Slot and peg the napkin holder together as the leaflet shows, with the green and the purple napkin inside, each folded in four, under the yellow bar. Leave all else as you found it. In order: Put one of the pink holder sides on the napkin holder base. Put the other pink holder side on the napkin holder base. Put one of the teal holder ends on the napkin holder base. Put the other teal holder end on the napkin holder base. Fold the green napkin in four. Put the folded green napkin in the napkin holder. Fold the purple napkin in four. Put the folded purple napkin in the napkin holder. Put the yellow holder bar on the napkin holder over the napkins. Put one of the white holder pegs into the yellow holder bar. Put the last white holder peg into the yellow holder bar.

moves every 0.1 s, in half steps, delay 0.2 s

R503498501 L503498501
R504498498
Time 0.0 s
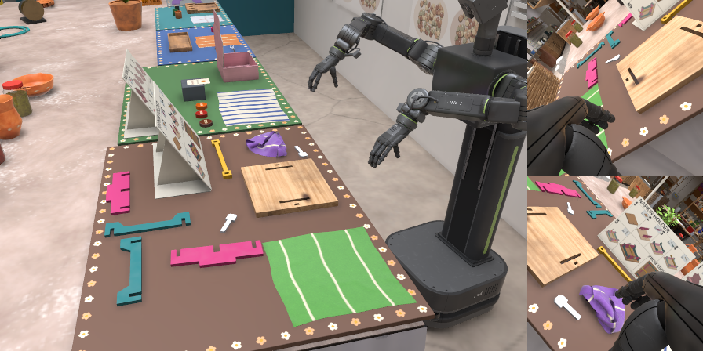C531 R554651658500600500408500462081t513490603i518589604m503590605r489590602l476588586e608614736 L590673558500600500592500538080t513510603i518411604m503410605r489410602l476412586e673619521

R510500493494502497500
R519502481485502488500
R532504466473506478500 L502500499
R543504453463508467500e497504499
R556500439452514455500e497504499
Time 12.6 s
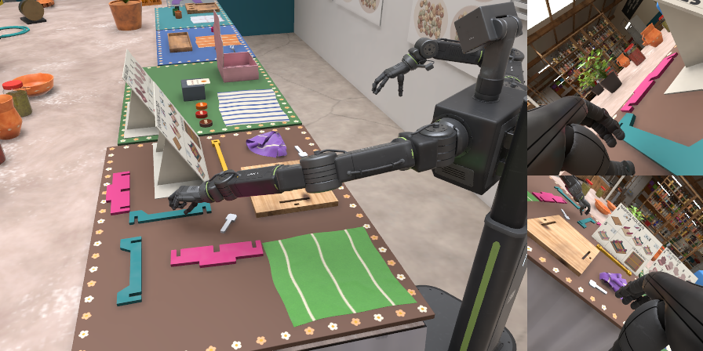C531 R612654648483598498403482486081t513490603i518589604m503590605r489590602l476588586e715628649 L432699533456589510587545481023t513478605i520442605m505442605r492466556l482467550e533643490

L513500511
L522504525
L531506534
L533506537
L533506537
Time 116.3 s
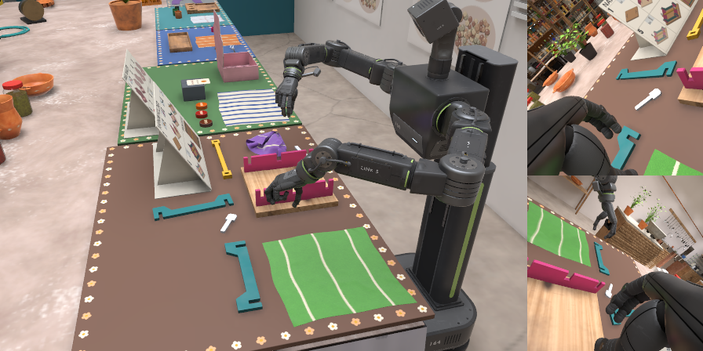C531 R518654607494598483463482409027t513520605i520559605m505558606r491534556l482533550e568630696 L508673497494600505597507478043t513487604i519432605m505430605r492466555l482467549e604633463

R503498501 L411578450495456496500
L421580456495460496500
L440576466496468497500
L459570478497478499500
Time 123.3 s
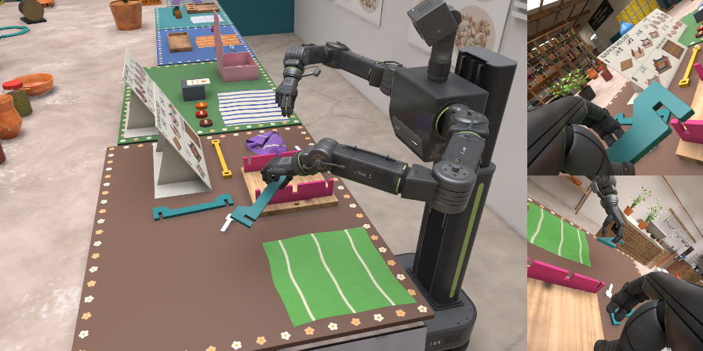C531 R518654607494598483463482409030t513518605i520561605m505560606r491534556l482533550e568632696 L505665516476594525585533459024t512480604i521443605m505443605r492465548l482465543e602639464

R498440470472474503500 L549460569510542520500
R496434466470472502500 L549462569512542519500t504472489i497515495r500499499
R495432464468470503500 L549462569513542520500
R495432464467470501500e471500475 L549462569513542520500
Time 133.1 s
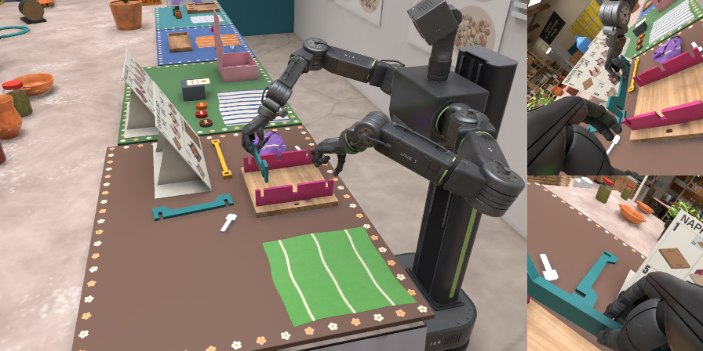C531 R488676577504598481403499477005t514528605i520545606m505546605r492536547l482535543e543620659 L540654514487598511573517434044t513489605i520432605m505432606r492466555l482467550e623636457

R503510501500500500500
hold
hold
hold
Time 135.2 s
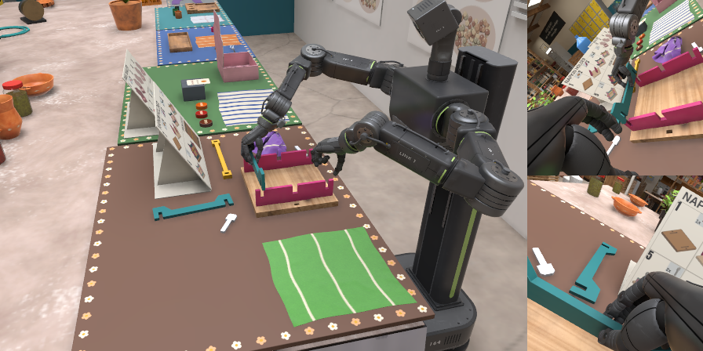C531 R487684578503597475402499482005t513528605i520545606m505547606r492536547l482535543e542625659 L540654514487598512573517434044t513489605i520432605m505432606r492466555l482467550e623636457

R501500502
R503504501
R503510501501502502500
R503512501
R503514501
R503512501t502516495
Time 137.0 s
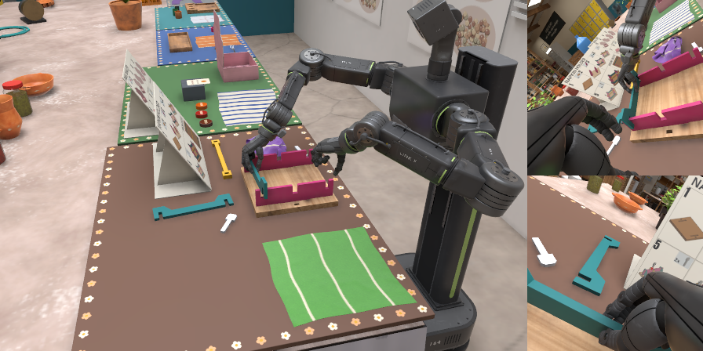C531 R487693578502597475401498483005t512528605i520545606m505547606r492536547l482535543e541629658 L540654514487598512573517434044t513489605i520432605m505432606r492466555l482467550e623636457

R501498502
R501498502
hold
hold
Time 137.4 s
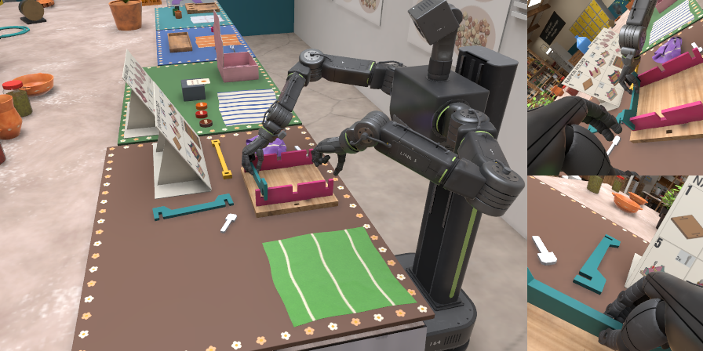C531 R487694578502597475401497483005t513529605i520545606m505547606r492536547l482535543e541629658 L540654514487598512573518434044t513489605i520432605m505432606r492466555l482467550e623636457

hold
hold
R503498501
R501490502
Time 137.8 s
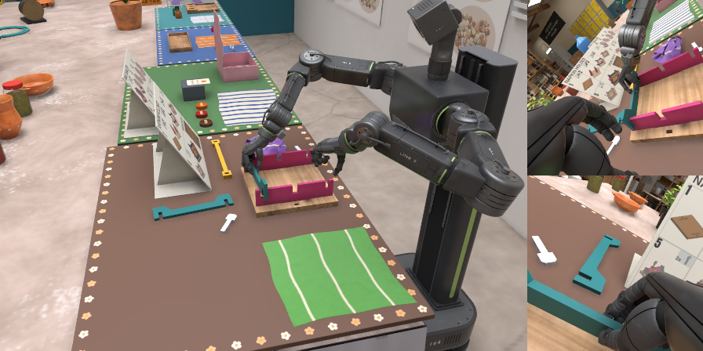C531 R487694578502597475401498483005t513528605i520545606m505547606r492536547l482535543e541629658 L540654514487598512573517434044t513489605i520432605m505432606r492466555l482467550e623636457

R502480504
R502474504
R504472503
R502470504501500502500
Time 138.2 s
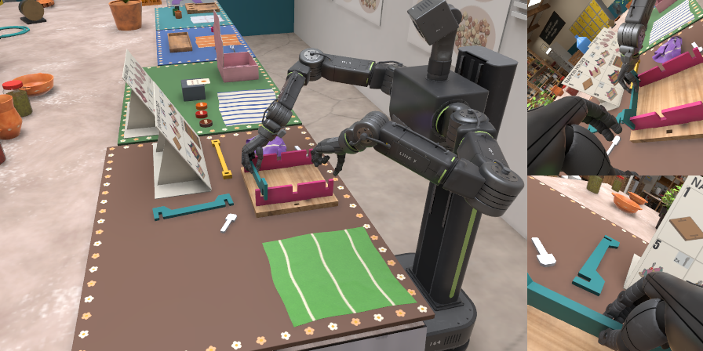C531 R487692578502597475401498483006t513528605i520545606m505547606r492536547l482535543e541629658 L539654514487598512573517434044t513489605i520432605m505432606r492466555l482467550e623636457

R502468504
R502472504
R502474504
hold
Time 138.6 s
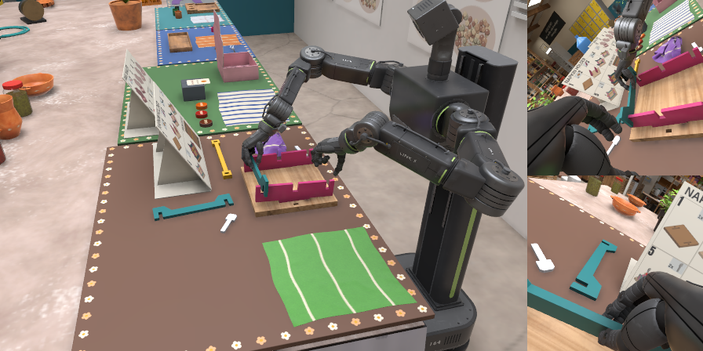C531 R487687578501597476401497483006t513528605i520545606m505547606r492536547l482535543e542627659 L540654514487598512573517434044t513489605i520432605m505432606r492466555l482467550e623636457

R501490502
hold
hold
hold
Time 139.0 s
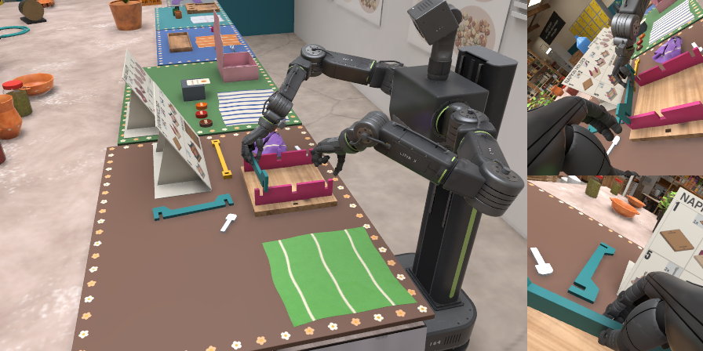C531 R487685578501597476401497483006t513528605i520545606m505547606r492536547l482535543e542625660 L540654514487598512573517434044t513489605i520432605m505432606r492466555l482467550e623636457

R502500504499504498500
R503498505498508496500
R501498506496510493500t505516495m500495498
R500498504495510494500
R500498504495508494500
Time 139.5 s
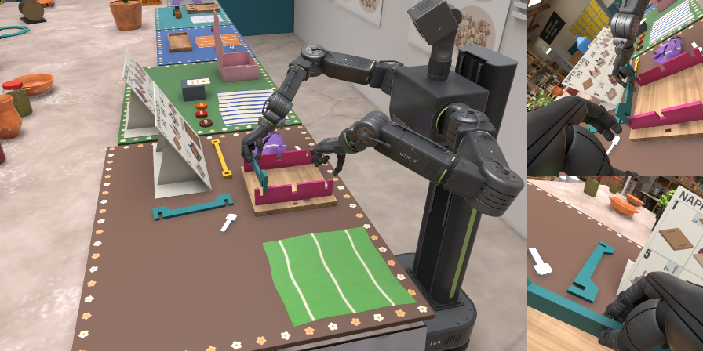C531 R487685578502597475401498486006t513528605i520545606m505547606r492536547l482535543e542625660 L540654514487598512573517434044t513489605i520432605m505432606r492466555l482467550e623636457

R500498504495508496500
hold
hold
hold
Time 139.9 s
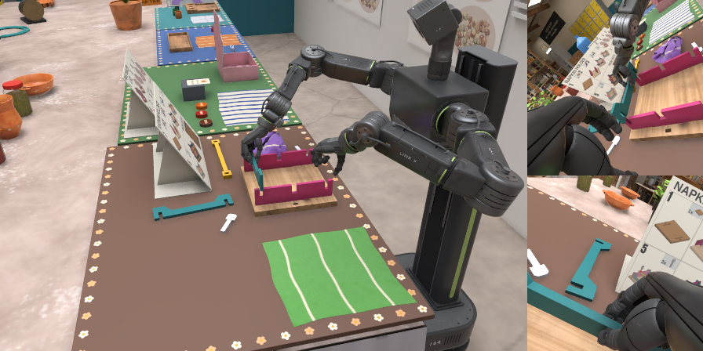C531 R487685579504596472400502491005t513528605i520545606m506547606r492536547l482535543e542626660 L540654514487598512573517434044t513489605i520432605m505432606r492466555l482467550e623636457

hold
R501502502498498501500e500500500
R501508502498494501500
R500512504
R502512504
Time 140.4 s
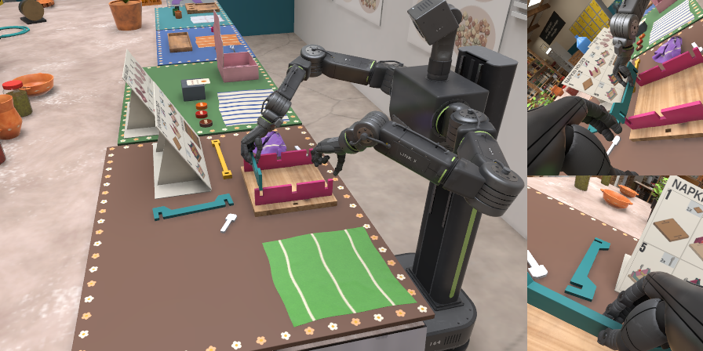C531 R487685579504596472400502491005t513528605i520545606m506547606r492536547l482535543e542626660 L540654514487598512573517434044t513489605i520432605m505432606r492466555l482467550e623636457

R502512504
R503512501
R503514501
R503514501
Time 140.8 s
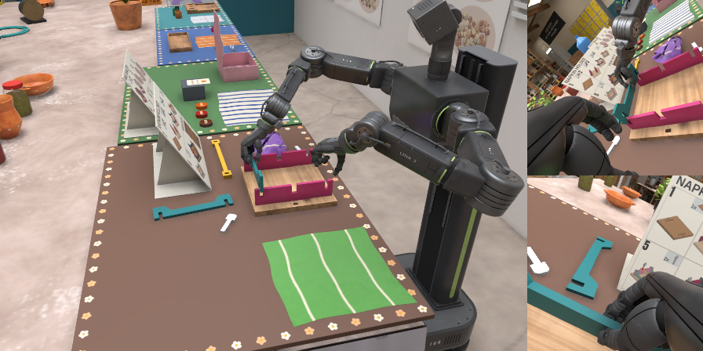C531 R487687579505596471401502489005t513528605i520545606m506547606r492536547l482535543e542627660 L540654514487598512573517434044t513489605i520432605m505432606r492466555l482467550e623636457

R501514502
R501512502
R501512502
R503512501
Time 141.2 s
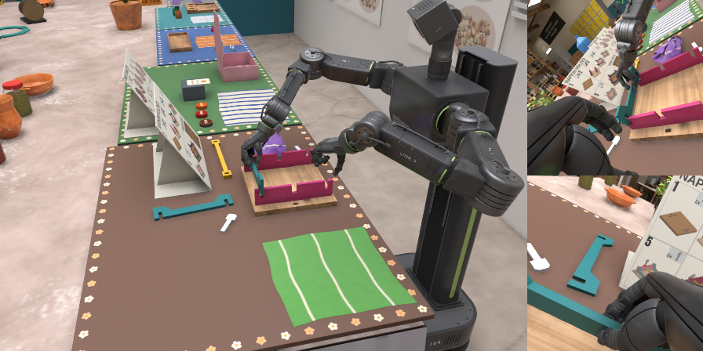C531 R486690579505596471401502489005t513528605i520545606m506547606r492536547l482535543e542628660 L540654514487598512573517434044t513489605i520432605m505432606r492466555l482467550e623636457

R503512501
R503512501
R501512502
R501512502
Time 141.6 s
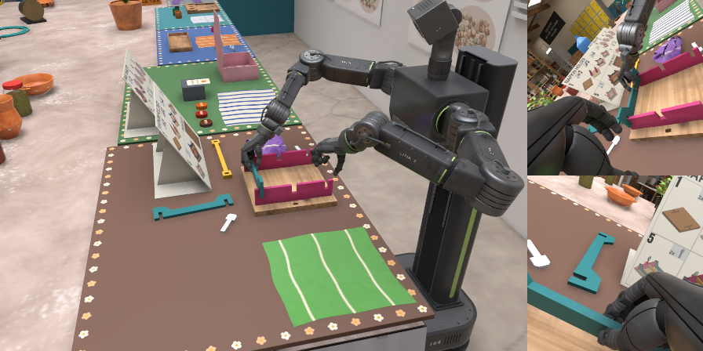C531 R486692579505596471401501489005t513528605i520545606m506547606r492536547l482535543e542629660 L540654514487598512573517434044t513489605i520432605m505432606r492466555l482467550e623636457

R503512501e499500494
R503512501
R503512501
R501512502
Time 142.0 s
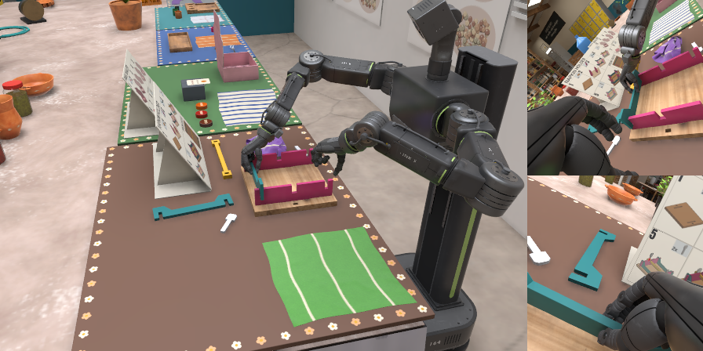C531 R486695579505596471401502489006t513528605i520545606m506547606r492536547l482535543e542630659 L540654514487598512573517434044t513489605i520432605m505432606r492466555l482467550e623636457

R503514501
R503514501
R503512501i497490496m499495497
R501512502
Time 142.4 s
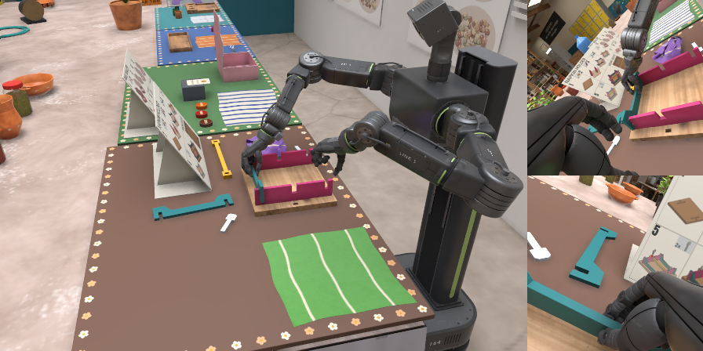C531 R487697579505596471401502489006t513528605i520545606m506547606r492536547l482535543e541631659 L540654514487598512573517434044t513489605i520432605m505432606r492466555l482467550e623636457

R501512502
R501512502
R501512502
R501512502
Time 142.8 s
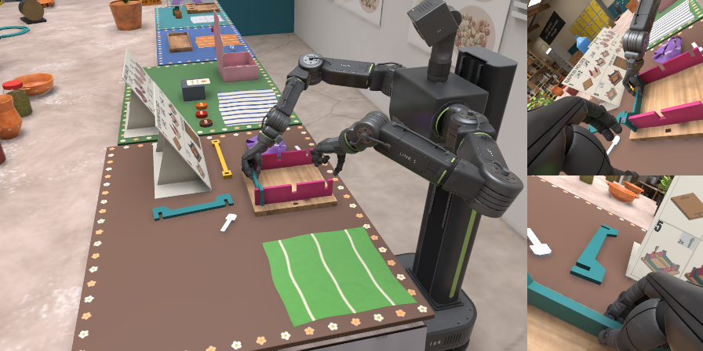C531 R486700579505596471401502489006t513528605i519545606m505547606r492536547l482535543e541633658 L540654514487598512573517434044t513489605i520432605m505432606r492466555l482467550e623636457

hold
R504506503
R501498502
hold
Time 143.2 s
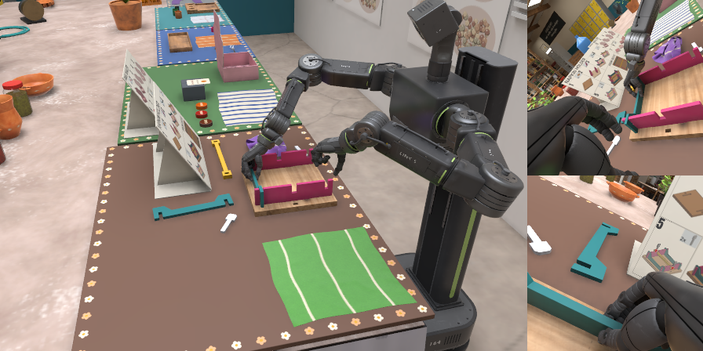C531 R486701579504596471401501489005t513528605i519545606m505547605r492536547l482535543e541634658 L540654514487598512573517434044t513489605i520432605m505432606r492466555l482467550e623636457

Rt503515495m500495498
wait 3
Rt502510497i499493498m500497499
Rt501502500i500498500m500499500
Rt500499500i500501500m500501500
Rt500499500m500501500
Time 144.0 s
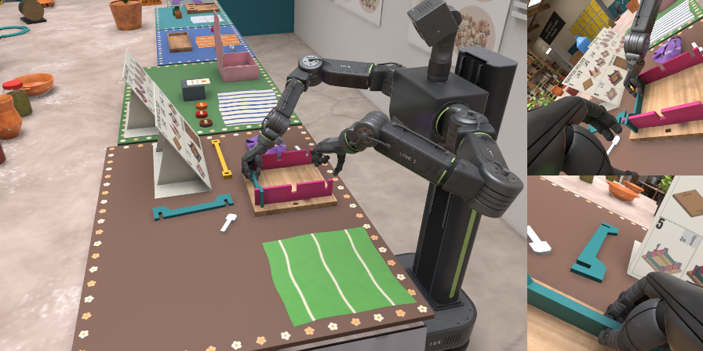C531 R486701579505596471401501489007t513528605i520546606m505548606r492536547l482535543e541634658 L540654514487598512573517434044t513489605i520432605m505432606r492466555l482467550e622636457

Rt500498499i500502499m500502499
Rt500498500i500503500m500503500
R504498503t500494500i499509500m500507500r500500501l500500501
Rt500493500i500511500m500509500r500500503l501498502
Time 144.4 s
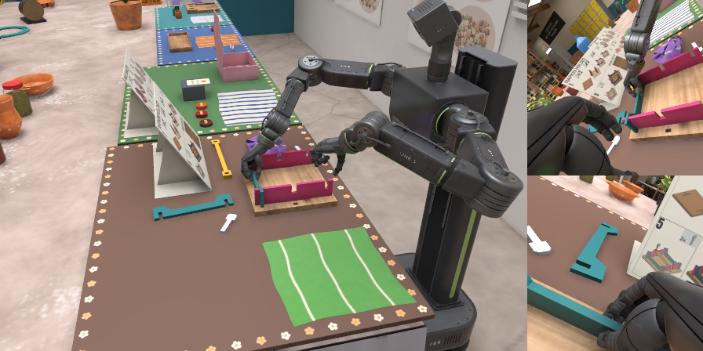C531 R486701579505596471401501489011t513525605i520548606m505550605r492536547l482535543e541634658 L540654514487598512573517434044t513489605i520432605m505432606r492466555l482467550e622636457

Rt500495499i500509499r500499503l500498504
Rt500498499r500498505l500499503
Ri500501500r500499503l500500502
Rr500500503l500500501
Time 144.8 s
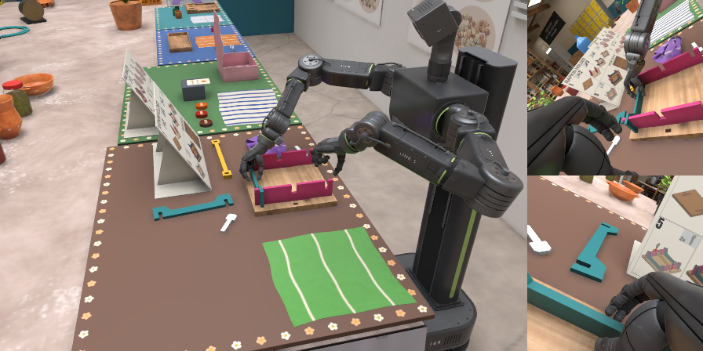C531 R487701579505596471401501489026t513520605i520558605m505558605r492535550l482533546e541634658 L540654514487598512573517434044t513489605i520432605m505432606r492466555l482467550e623636457

R503490501r500500502l500500501
R503464501l500500501
R503432501500498500500r500500501l500500501
R505400506501494502500r500500501l500500501
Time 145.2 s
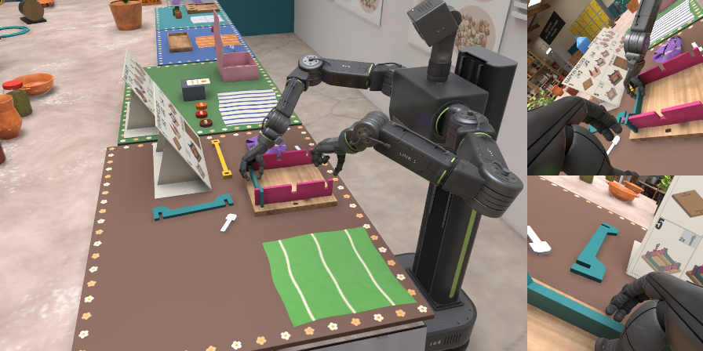C531 R487699579505596471401502489027t513520604i520558606m505559605r492534554l482533548e541633659 L540654514487598512573517434044t513489605i520432605m505432606r492466555l482467550e623636457

R514388513500488504500r500499501l501500502e519442528
R528398524502476508500e526452545
R540420533504464512500e531464556
R547440539505458513500
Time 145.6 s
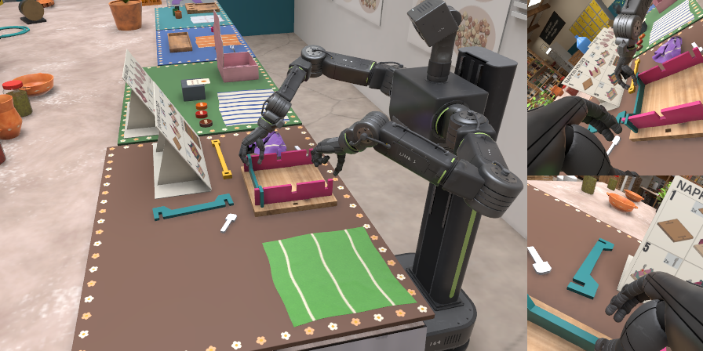C531 R488682581504596472402499482027t513520604i520558606m505559605r492534555l482533549e544624664 L540654514487598512573517434044t513489605i520432605m505432606r492466555l482467550e623637457

R547454543505456513500
R549458542505456513500
R549460542506454512500
R551460541506454512500
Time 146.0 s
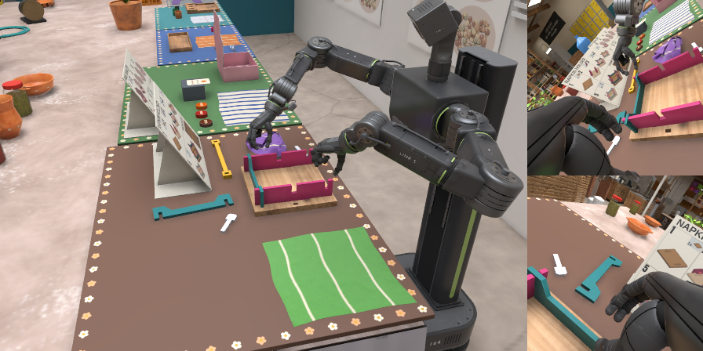C531 R496672588502597476409492458027t513520604i520558606m505559605r492533555l482533550e551621675 L540654514487598512573517434044t513489605i520432605m505432606r492466555l482467550e623636457

R549460542505454513500
R549460542505454513500
R549460542506454515500
R549458542506454515500
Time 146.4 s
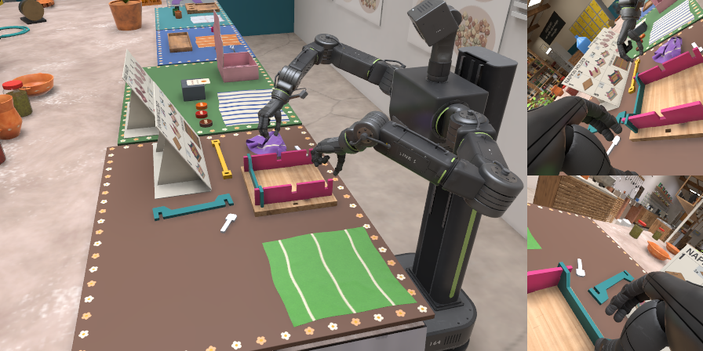C531 R503666594500598479423487438027t513520604i520558606m505559605r492533555l482533550e557622683 L540654514487598512573517434044t513489605i520432605m505432606r492466555l482467550e622636457

R549460542505456513500
R548460540505456513500
R545462540506458512500
R539468532506464511500
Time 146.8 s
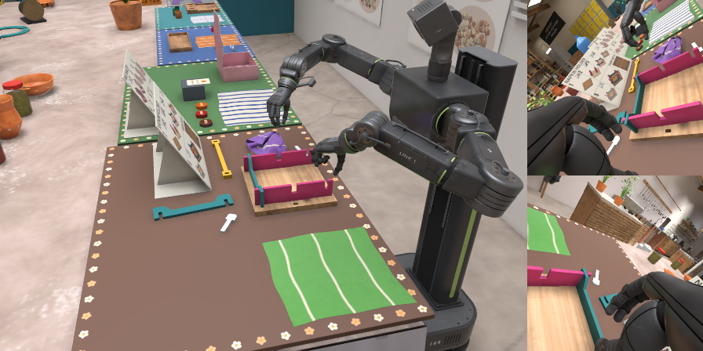C531 R512659601497598482443483419027t513520604i520558606m505559605r492533555l482533550e564624691 L540654514487598512573517434044t513489605i520432605m505432606r492466555l482467550e622636457

R531476525504472507500
hold
R508494507
R503498501500498500500
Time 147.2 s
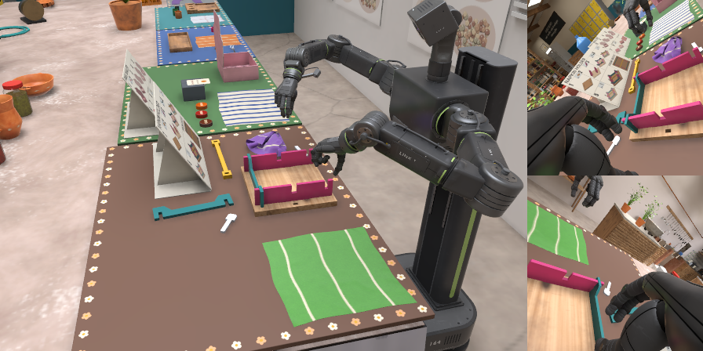C531 R518654607494598484462482409027t513520604i520558606m505559605r492533555l482533550e569626696 L540654514487598512573517434044t513489605i520432605m505432606r492466555l482467550e622636457

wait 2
B500500499
B500500494
B500500485
B500500476
